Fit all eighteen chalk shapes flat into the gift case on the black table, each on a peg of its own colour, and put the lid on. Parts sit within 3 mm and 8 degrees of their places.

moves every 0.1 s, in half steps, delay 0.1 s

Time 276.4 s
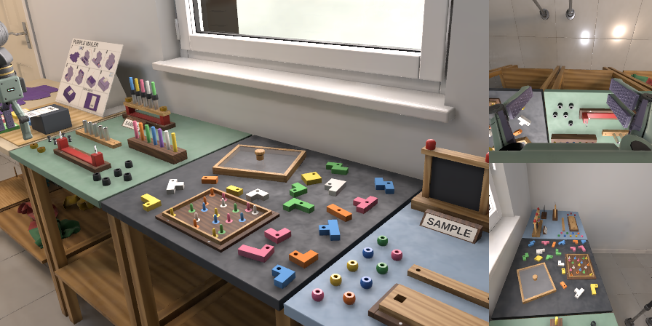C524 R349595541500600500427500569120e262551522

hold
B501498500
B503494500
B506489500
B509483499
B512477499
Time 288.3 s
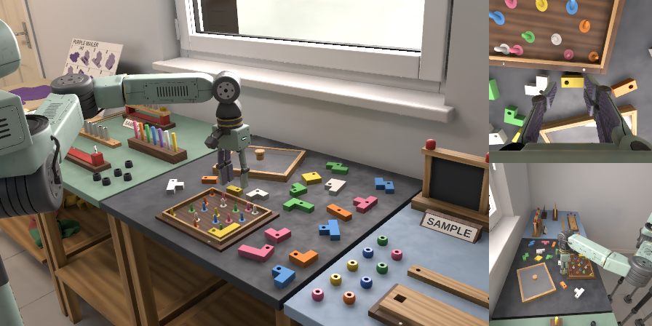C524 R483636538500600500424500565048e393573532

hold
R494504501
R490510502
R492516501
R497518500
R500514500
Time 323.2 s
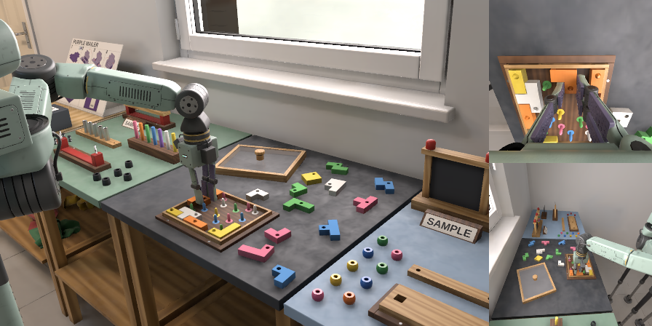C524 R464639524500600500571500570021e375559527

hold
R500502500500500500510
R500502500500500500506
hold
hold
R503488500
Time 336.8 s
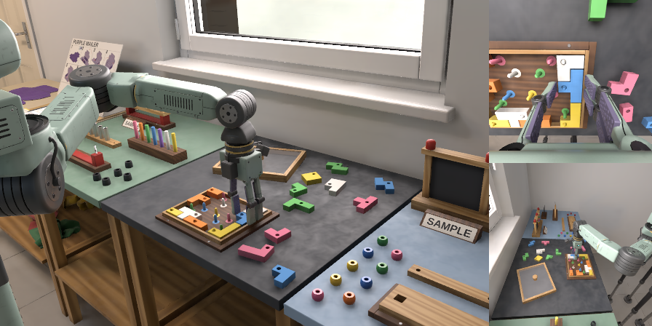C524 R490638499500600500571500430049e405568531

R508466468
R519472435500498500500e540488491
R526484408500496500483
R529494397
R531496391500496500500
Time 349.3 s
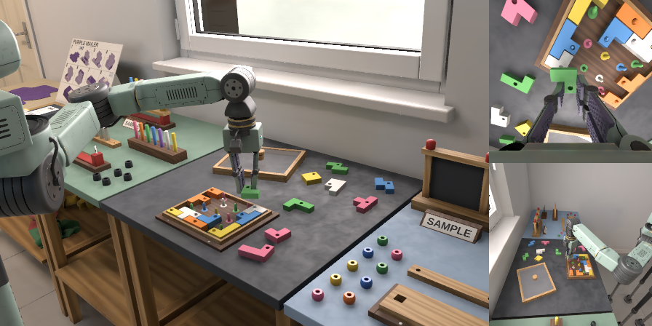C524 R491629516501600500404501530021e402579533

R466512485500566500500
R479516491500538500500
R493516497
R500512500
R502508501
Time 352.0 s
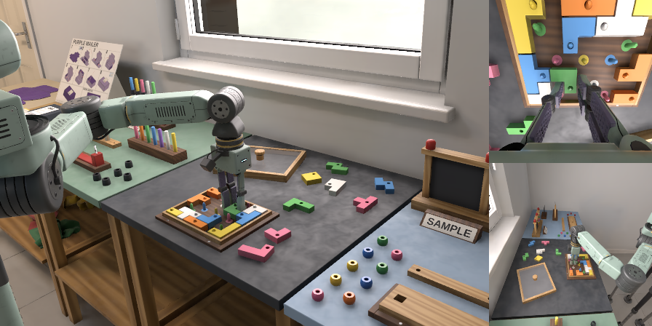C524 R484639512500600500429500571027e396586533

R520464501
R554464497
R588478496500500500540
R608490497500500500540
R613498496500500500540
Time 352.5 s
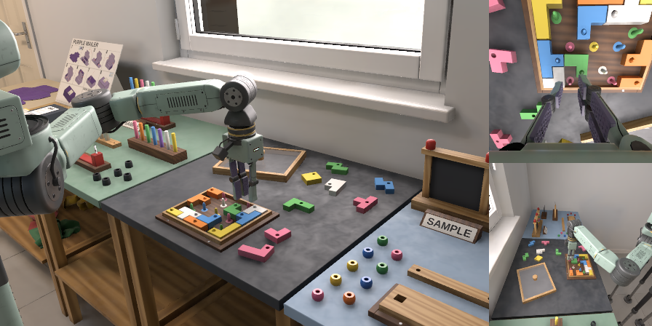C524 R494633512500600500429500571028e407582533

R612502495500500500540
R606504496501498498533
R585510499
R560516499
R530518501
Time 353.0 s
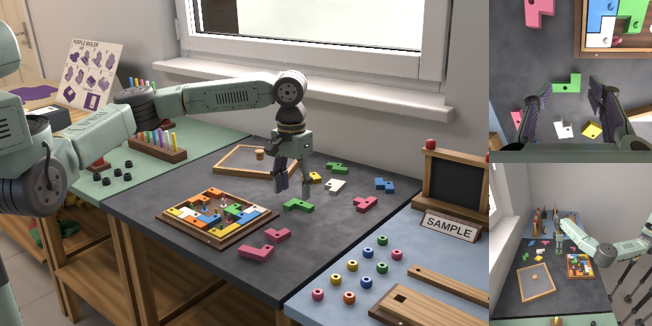C524 R521633512499600500429499570068e432581526

R510516500
R500512500
R500510500
hold
hold
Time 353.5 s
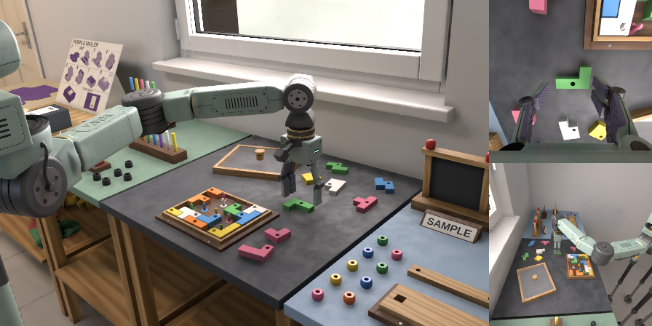C524 R524637512500600500429500570075e435582524

hold
R496504502
R492508504
R493514502
R497516500
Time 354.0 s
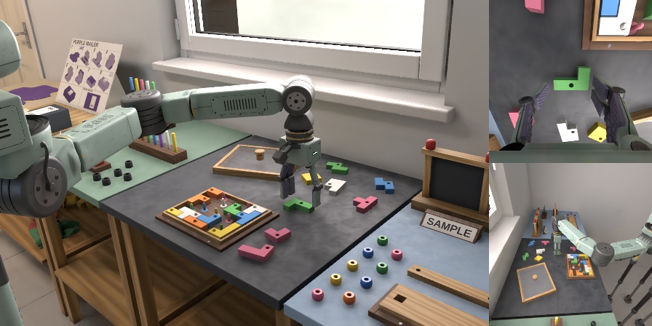C524 R523638512500600500429500570075e434583525

R500514500
hold
R499502502
R500502500500500500485
hold
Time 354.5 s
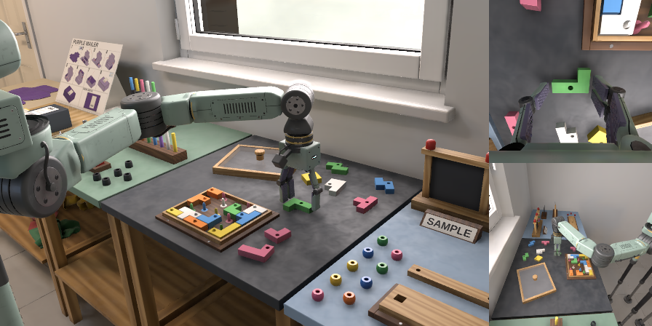C524 R523640512500600500429500570075e434584525

R500500500
hold
hold
hold
R500496500500500500495
R500480500
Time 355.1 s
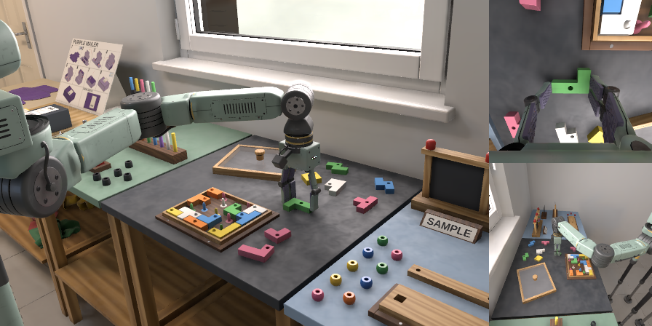C524 R523640512500600500429500570064e434584525

R496460499
R473446501e477482510
R445446504
R415464506
R400484506
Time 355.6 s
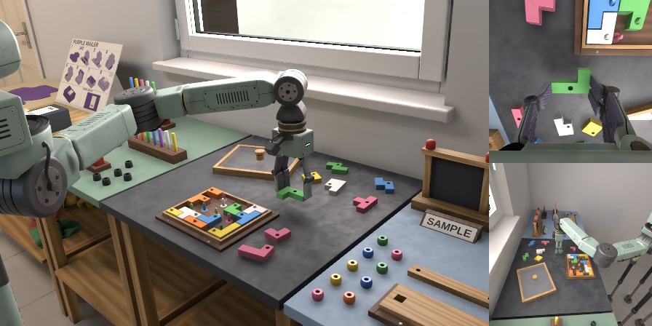C524 R518631513501600501429500570064e429581527

R391498507
R387502509
R390502506
R388502505
R388500508
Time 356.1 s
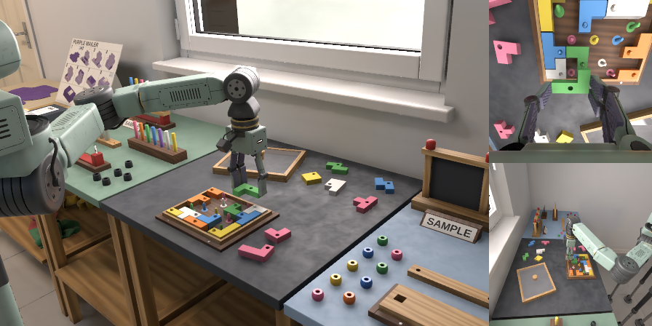C524 R491629514501600501429500570064e403581533

R390500509e387482494
R391502507e386474485
R398504505
R422510504
R448514504
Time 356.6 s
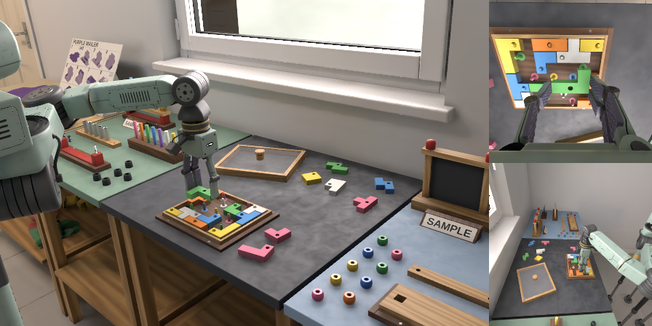C524 R461629515501600501429500570064e370579529

R475518503
R492516501
R500512500
R500508500
hold
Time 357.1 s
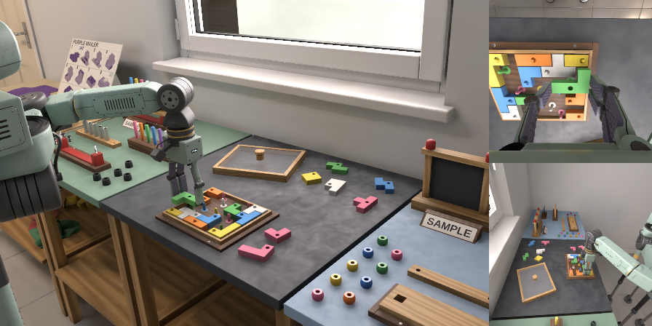C524 R456633516500600500429500570064e367581528

hold
hold
R503504500
R504508501500502500500
R502512501
R500516500
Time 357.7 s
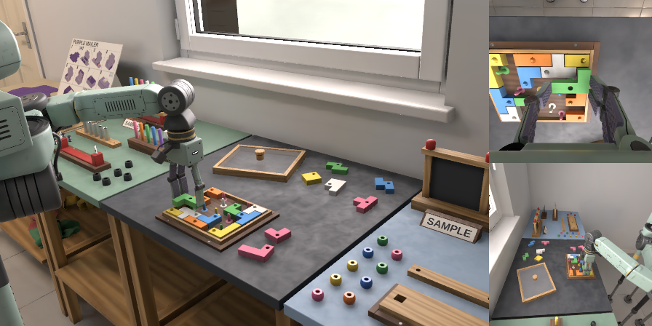C524 R456634516500600500429500570064e367582529

R500518500
R500518500
R500512500
R500506500
hold
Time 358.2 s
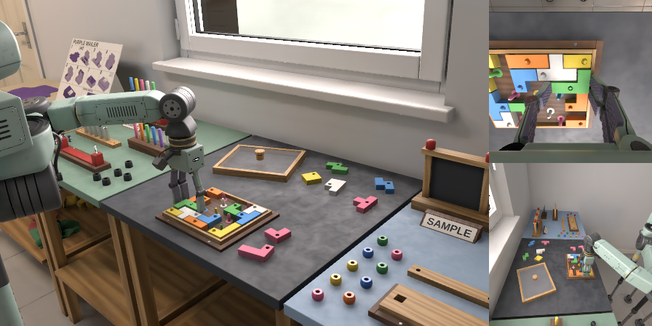C524 R456638516500600500429500571064e367584529

hold
hold
R500500500498500499510
R500500500498500499506
hold
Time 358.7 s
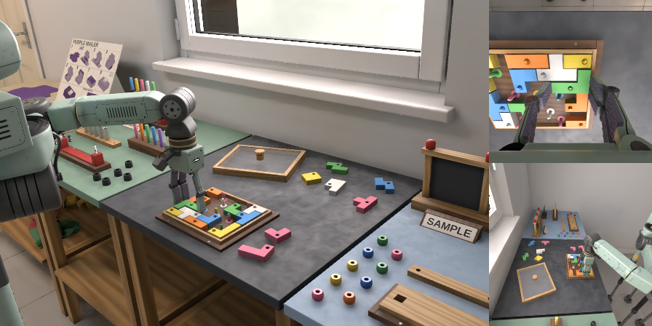C524 R456638516500600500429500571065e367584529

hold
R503490497500498500500
R506470492500494500500
R520462472502476501500
R540470445500444500500
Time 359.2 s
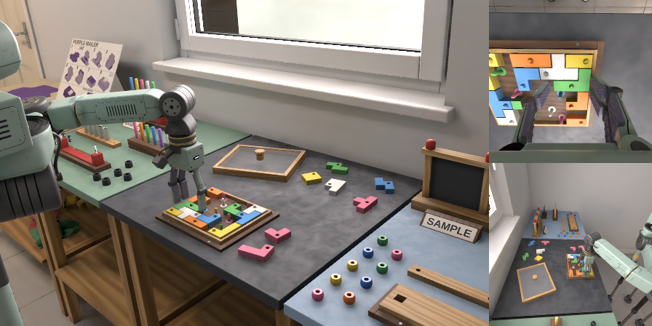C524 R457636515501600500428501569071e367583529

R557484420499420502461
R564494411499410502500
R568498406500406500500
R567500408500406500500
R567500405500404500500
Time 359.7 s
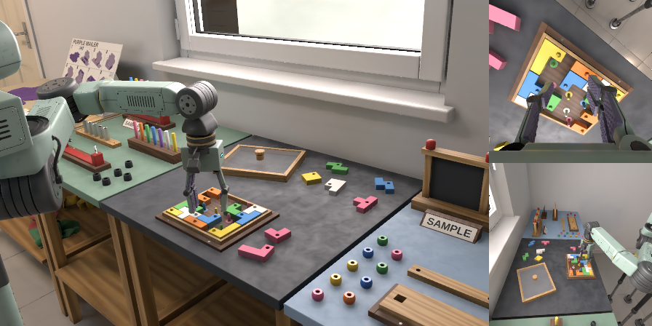C524 R471631496500600500401500511055e388573532

R569500404498404499500e617472486
R568500406498406499500e614478479
R563502412498410499500
R553506425500422500500
R541512443500442500500
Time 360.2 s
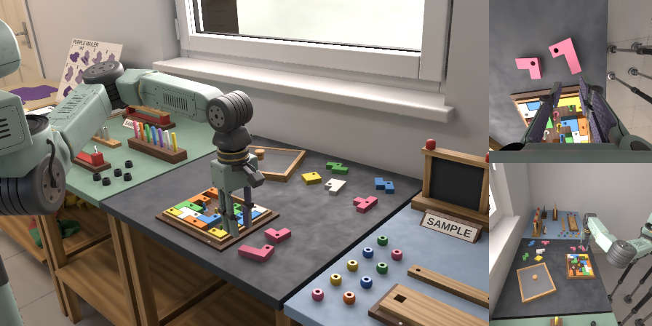C524 R488632473500600500425500434032e418566528

R525516466498466499500
R510516488500484497500
R503514497
R500510500
hold
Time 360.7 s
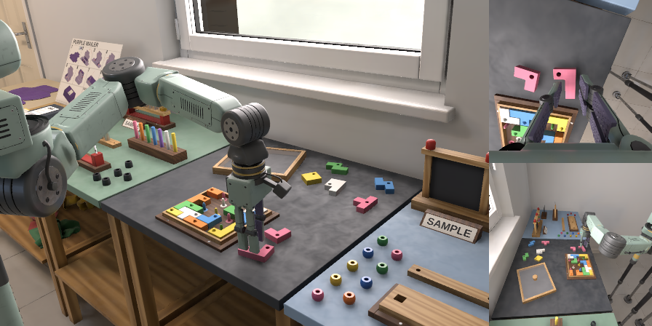C524 R495635464500600500447500415032e428565525

R499502502
hold
hold
hold
R496506505
R492512507
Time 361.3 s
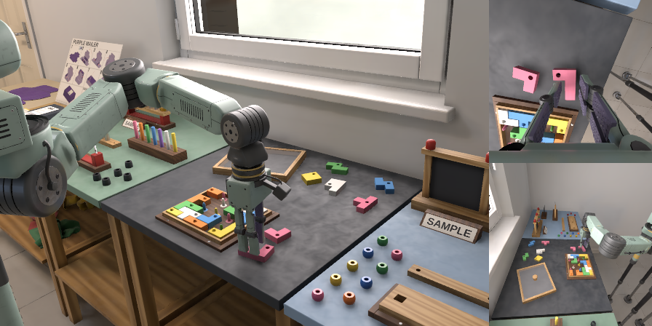C524 R494636464500600500447500415032e428565525

R493518505
R497518500
R500512500
R500506500
R500502500
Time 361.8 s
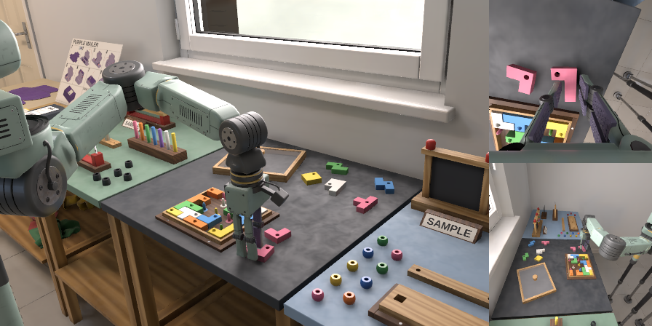C524 R493639465500600500447500415032e427567526

hold
R500500500500502500485
hold
hold
hold
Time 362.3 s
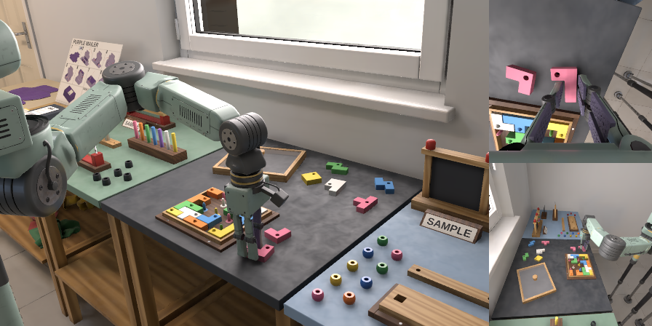C524 R493640465500600500446500416021e427567526

hold
hold
R500496500500500500494
R500480500
R497462503
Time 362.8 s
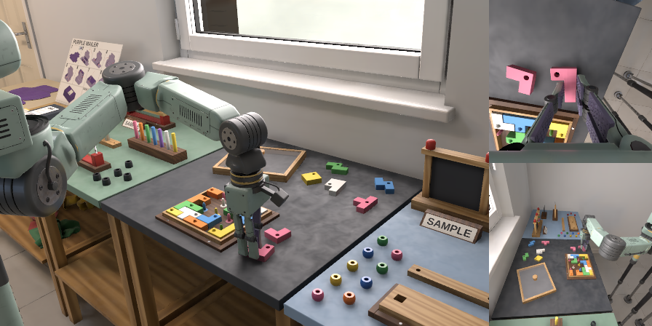C524 R493639465500600500446500416020e427567526

R490448525500504500500
R480446553499506502500
R470464579499508502500
R463486594500510500500
R461500599500510500500
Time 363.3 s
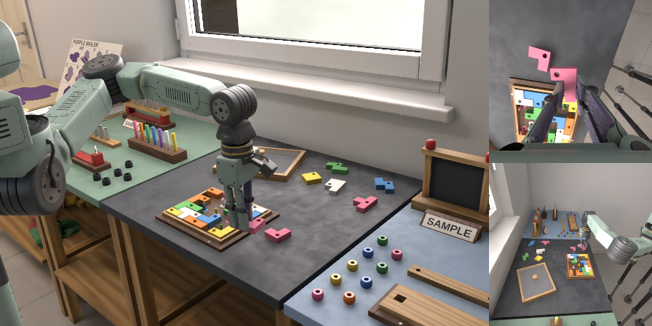C524 R488628477500600499442500418020e416563528

R460502604500510500500
R460500604502508501500
R461500605502508501500
R461500602502510501500
R461502602500510500500
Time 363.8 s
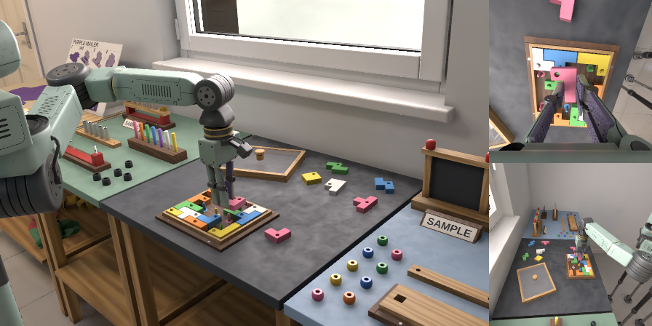C524 R478628504500600499436499424020e393566531

R462502598501510498500
R464504592503508500500
R472508573502506501500
R481512549502504501500
R490516525
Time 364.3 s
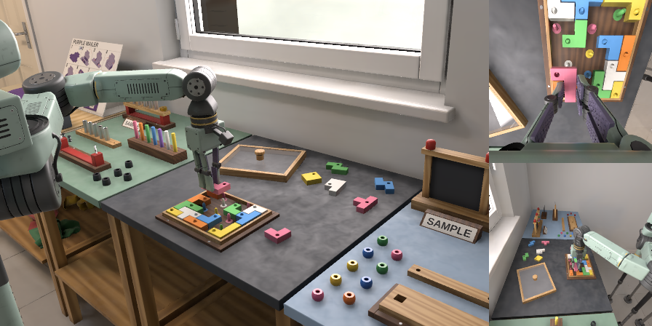C524 R469630526500600499430500428020e379570530

R497516507
R500512500500500500500
R501508498
hold
hold
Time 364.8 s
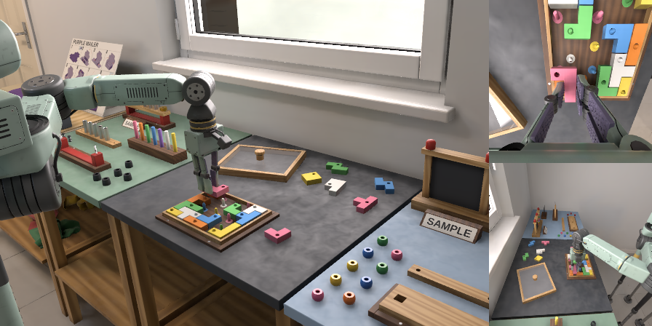C524 R468633528500600500430500429020e377572530

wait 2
R499502502
R499506502500502500500
R499510502
R500512500
R500514500
R500514500
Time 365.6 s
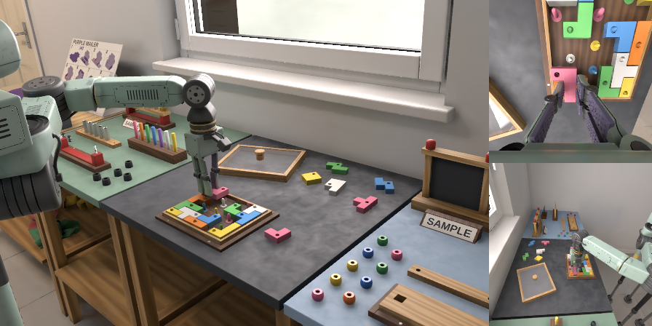C524 R468635528500600500429500429020e377573530

R500510500
hold
hold
R498502499500500500510
R498502499500500500506
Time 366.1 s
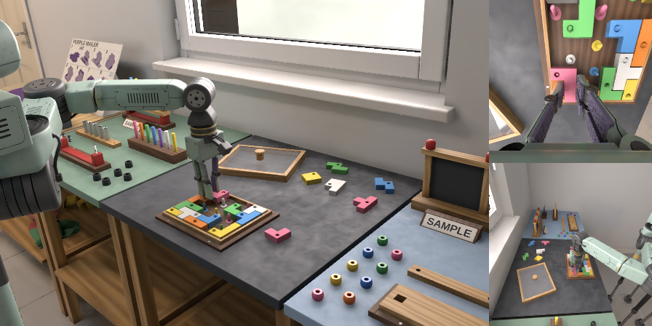C524 R468637528500600500429500429020e377574531

hold
hold
R500498500
R506484492
R518472481
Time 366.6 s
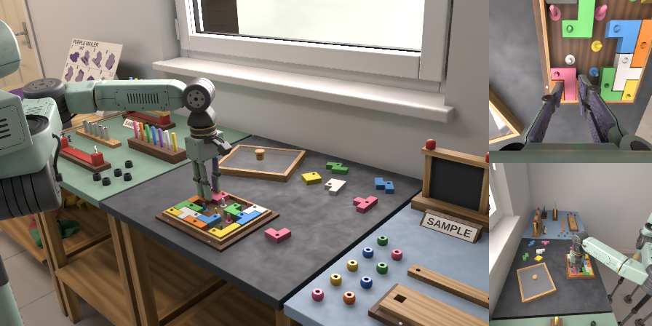C524 R468637528500600500429500429027e377574531

R539472455500502500500
R560482432500504500527
R571492418500506500500e585494507
R575498414500506500500e591500504
R573500413500506500500
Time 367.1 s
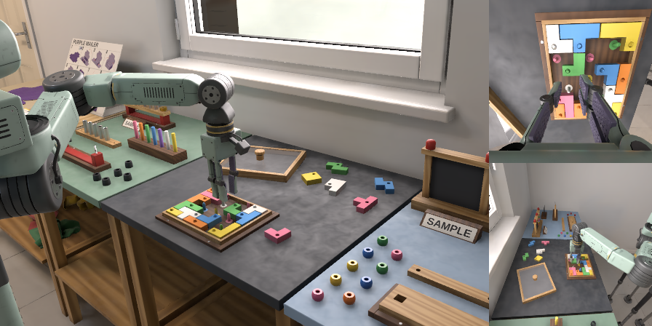C524 R481632513500600500427500431035e390570532

R572500414500506500500
R575500414498506499500
R575500414498506499500
R571502416500506500500
R564502423501506498500
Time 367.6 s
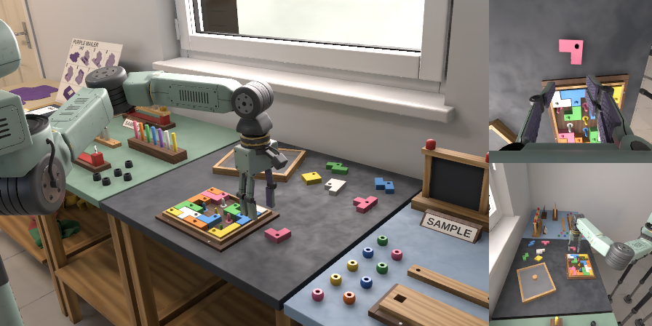C524 R500632491499600500424499435054e416569530

R553508437
R537514458498502499500
R518518481
R506516492
R500512500
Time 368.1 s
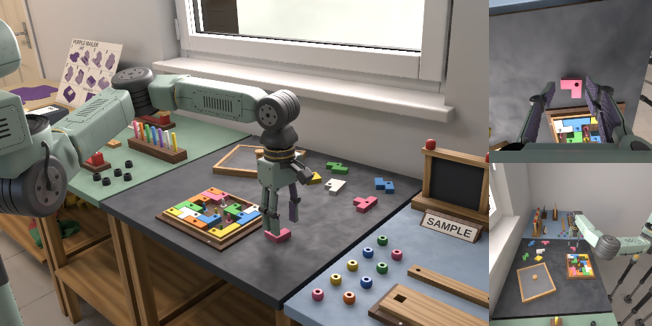C524 R510635480500600500422499437054e432570525

R500508500
hold
hold
hold
R495506503
R491510505
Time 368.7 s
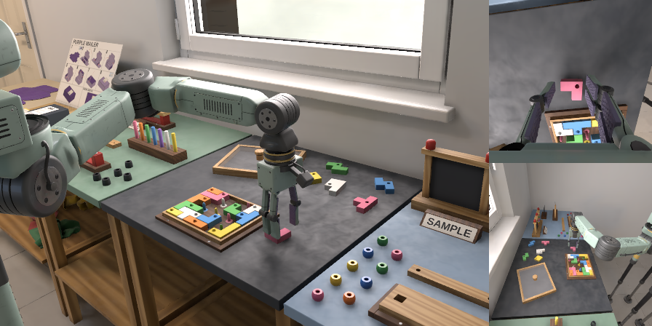C524 R510636480500600500422500437054e432571525

R493516505
R499518502
R500514500
R500506500500500500485
hold
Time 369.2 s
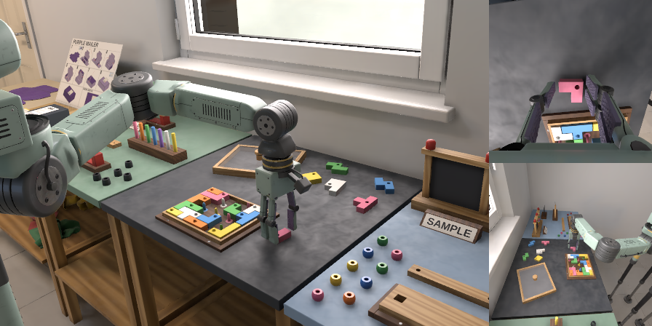C524 R509640480500600500422500437053e431573525

hold
hold
hold
hold
R500498500500500500495
R500482500
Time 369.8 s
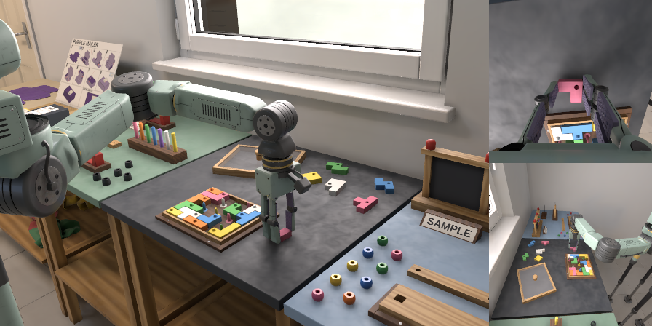C524 R509640480500600500422500437042e431573525

R499462502500492500500
R492450514500464500500
R483450527500434500500
R474464545500418500500
R468480559502414501500
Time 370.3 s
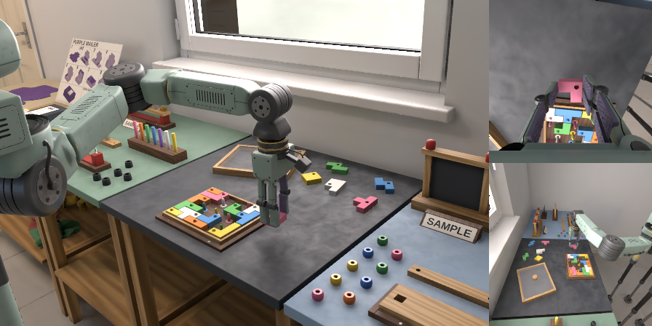C524 R507630484501600500445500416042e427567526

R466494565500416500500
R464500566499414502500
R463502565499416502500e444492512
R463500565502416501500e444492509
R463500565502418501500e447488506
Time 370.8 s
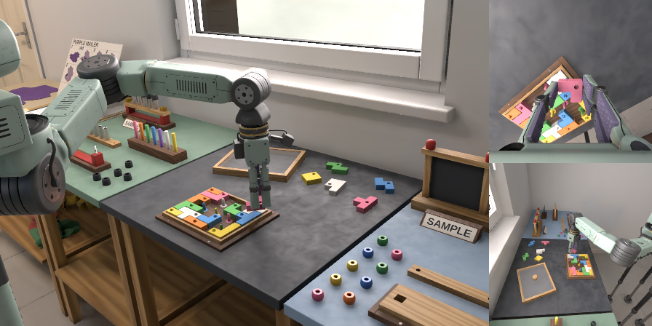C524 R497628501500600499518499402042e413563529

R464504564502418501500
R471508551500432500500
R479514539500450500500
R488516521500474500500
R495514509
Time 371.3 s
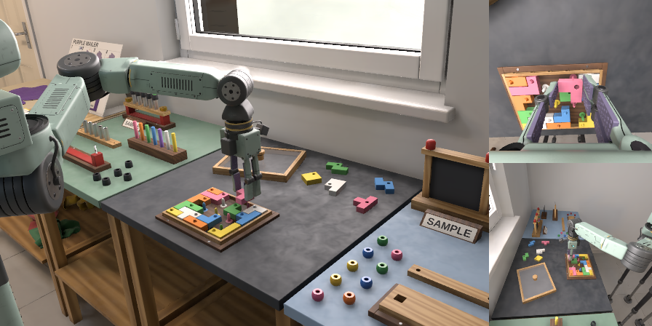C524 R489631514500600500570500428042e401560530

R500512500
R501508498
hold
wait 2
R500502500
R498506499500502500500
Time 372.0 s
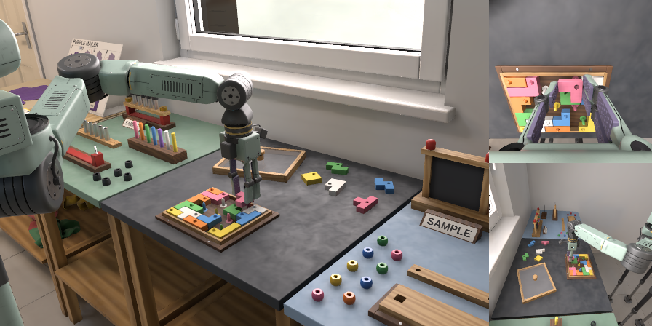C524 R489633514500600500571500430042e401561530

R498512499
R500514500
R501514498
R501512498
R500510500
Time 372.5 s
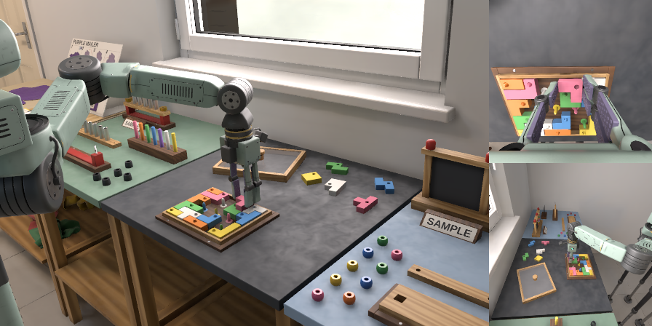C524 R489635514500600500570500429042e401563530

hold
hold
hold
R500500500500500500510
R500500500500500500506
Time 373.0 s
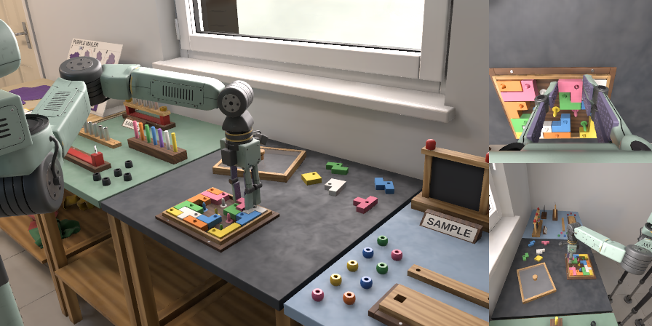C524 R489637514500600500570500429042e401563530

hold
hold
R500490500
R500468500
R500440500
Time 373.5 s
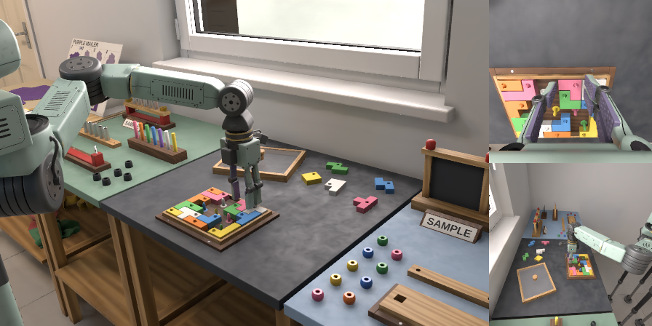C524 R489635514500600500570500429049e401563530

R500414500
R500396500e496474492
R500388500e501488496
R500392500
R500394500
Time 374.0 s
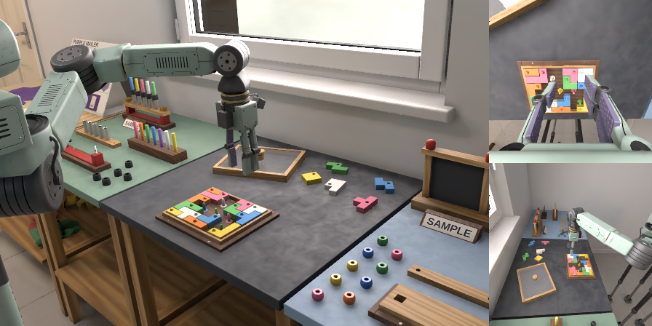C524 R489609514501600500570499429049e400555528

R500404500
R500430500
R502458501
R500480500
R500494500
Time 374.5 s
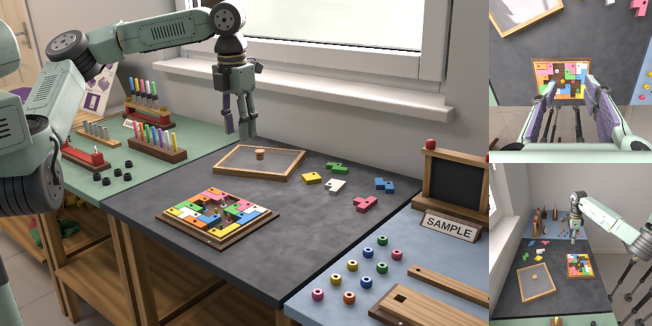C524 R489592514500600500570500429048e401548525

hold
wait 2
B500499500
B502497500
B504492500
B506486500
